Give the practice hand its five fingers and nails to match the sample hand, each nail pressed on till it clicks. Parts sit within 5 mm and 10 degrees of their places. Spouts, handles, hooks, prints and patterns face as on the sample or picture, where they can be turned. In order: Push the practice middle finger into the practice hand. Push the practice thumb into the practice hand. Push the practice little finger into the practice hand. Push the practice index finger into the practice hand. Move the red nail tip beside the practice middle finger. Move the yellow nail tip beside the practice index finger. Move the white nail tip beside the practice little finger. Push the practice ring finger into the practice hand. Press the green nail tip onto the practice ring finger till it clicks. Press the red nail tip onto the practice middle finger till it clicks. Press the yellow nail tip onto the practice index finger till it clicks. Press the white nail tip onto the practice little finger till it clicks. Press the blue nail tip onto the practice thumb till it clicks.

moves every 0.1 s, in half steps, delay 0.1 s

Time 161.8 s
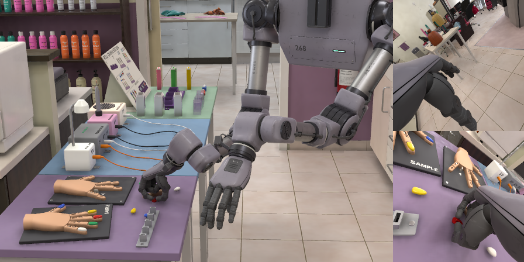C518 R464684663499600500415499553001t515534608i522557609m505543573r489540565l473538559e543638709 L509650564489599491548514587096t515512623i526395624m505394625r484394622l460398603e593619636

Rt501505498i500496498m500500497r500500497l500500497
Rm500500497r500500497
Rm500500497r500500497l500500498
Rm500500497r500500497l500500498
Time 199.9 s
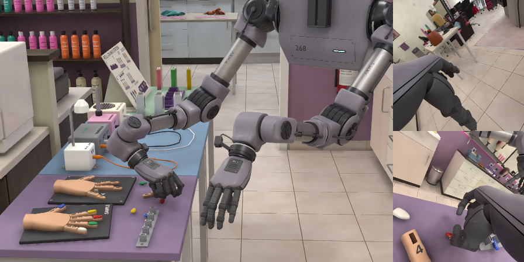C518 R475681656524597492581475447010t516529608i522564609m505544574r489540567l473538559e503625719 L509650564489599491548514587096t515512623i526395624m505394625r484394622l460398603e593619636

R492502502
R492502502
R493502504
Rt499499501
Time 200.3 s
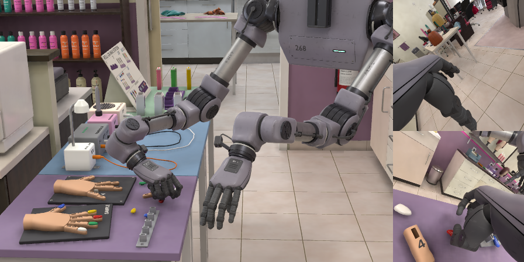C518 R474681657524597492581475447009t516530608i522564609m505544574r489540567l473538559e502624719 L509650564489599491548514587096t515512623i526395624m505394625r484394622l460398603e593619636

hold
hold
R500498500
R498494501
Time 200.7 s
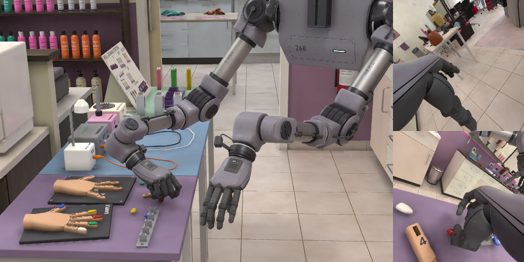C518 R474681657524597492581476447009t515529608i522564609m505544574r489540567l473538559e502624719 L509650564489599491548514587096t515512623i526395624m505394625r484394622l460398603e593619636

R496492499501500504500
R490490501503500510500
R482492504506500519500
R477492505508500527500
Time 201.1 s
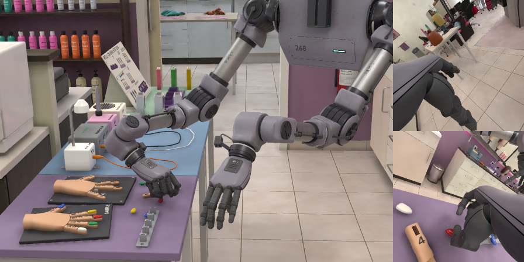C518 R472680657519598494582481447010t515529609i522564609m505544574r489540567l473538559e502625720 L509650564489599491548514587096t515512623i526395624m505394625r484394622l460398603e593619636

R478492503508500525500
R482494504507500521500
R488498502504500513500
hold
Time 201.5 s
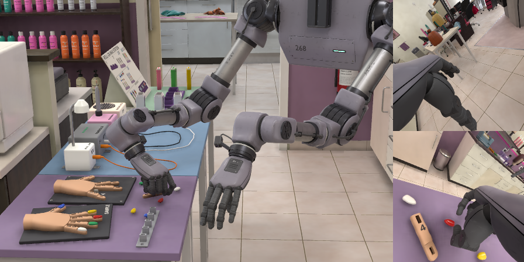C518 R466678658501600499584498446010t515529609i522564609m505544574r489540567l473538559e504626721 L509650564489599491548514587096t515512623i526395624m505394625r484394622l460398603e593619636

hold
hold
R509510503500496500500
R518520505499494498500
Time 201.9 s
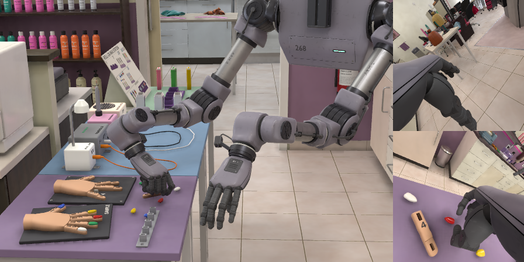C518 R467679659501600500585499447010t515529609i522564609m505544574r489540567l473538559e504626721 L509650564489599491548514587096t515512623i526395624m505394625r484394622l460398603e593619636

R516524503501494497500
R505522503
R500512500
hold
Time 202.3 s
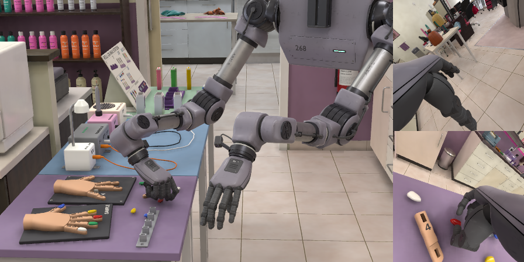C518 R469683659502600500586499449010t515529609i522564609m505544574r489540567l473538559e506627719 L509650564489599491548514587096t515512623i526395624m505394625r484394622l460398603e593619636

hold
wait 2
Rt501502500i500499501
Rt501505500i500496501
Rt500505500i499495500
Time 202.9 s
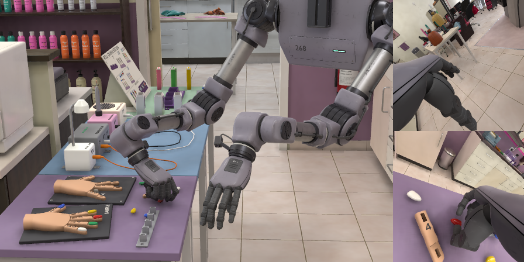C518 R469683659502600500586499449007t516531609i522563610m505544574r489540567l473538559e506627719 L509650564489599491548514587096t515512623i526395624m505394625r484394622l460398603e593619636

Ri500494500
Rt500502500
Rt500502500i500498500
Rt501501499i500497498r500500499
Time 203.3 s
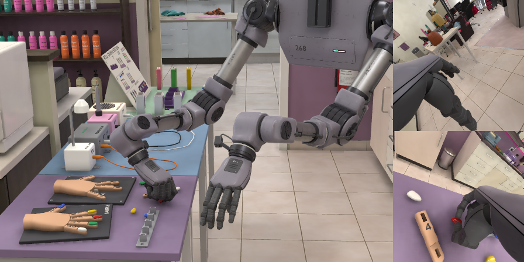C518 R469683659502600500586499449001t515535609i522558610m505544574r489540567l473538559e506627719 L509650564489599491548514587096t515512623i526395624m505394625r484394622l460398603e593619636

Rt501502498i500495497m500500497r500500497l500500497
hold
Rt500504498m500500497r500500497
Ri500496499m500500497r500500497l500500498
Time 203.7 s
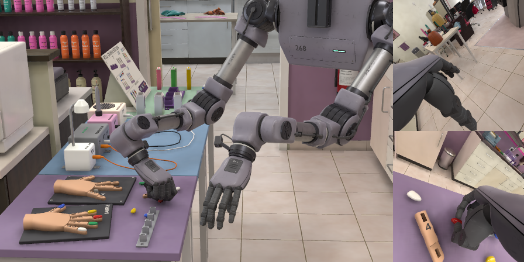C518 R469683659502600500586499449001t515533608i522556609m505544571r489540564l473538557e506627719 L509650564489599491548514587096t515512623i526395624m505394625r484394622l460398603e593619636

Rm500500497r500500497l500500498
Ri500497499m500500497r500500497l500500498
R500498500t501502499i500498499m500500497r500501498l500501498
R498484501m500500499l500501499
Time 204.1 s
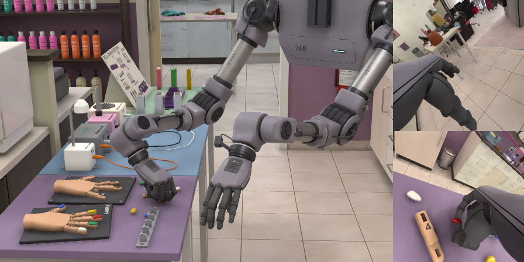C518 R469683659502600500586499449001t515534608i522556610m505544567r489540560l473538554e506627719 L509650564489599491548514587096t515512623i526395624m505394625r484394622l460398603e593619636

R496470501500504500500i500499499m500500501r500501501l500501501
R487462506500512500500t500501500m500500503r500500502l500500502
R475462514500524500500m500500503r500500503
R455472525500544500500m500500503l500499502
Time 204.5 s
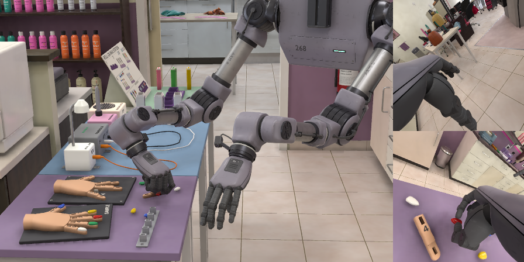C518 R466676660501600500581499441001t515533608i522556610m505544569r489541561l473539555e503626725 L509650564489599491548514587096t515512623i526395624m505394625r484394622l460398603e593619636

R439486532498560501500r500500502
R427496540498574501500
R421500542498580501500m500500501l500500501
R419500543498580501500
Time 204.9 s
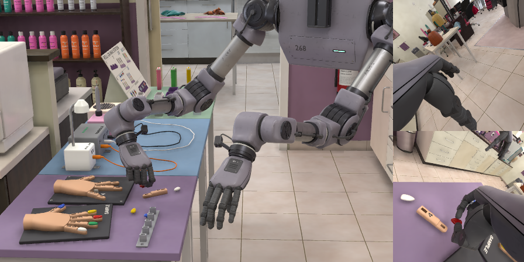C518 R451674669501600499541499409001t515533609i522556610m505544571r489541563l473538557e498621743 L509650564489599491548513587096t515512623i526395624m505394625r484394622l460398603e593619636

R419500543498580501500
R423502541498578501500
R432504536498570501500
R448506527499552503500r500500501
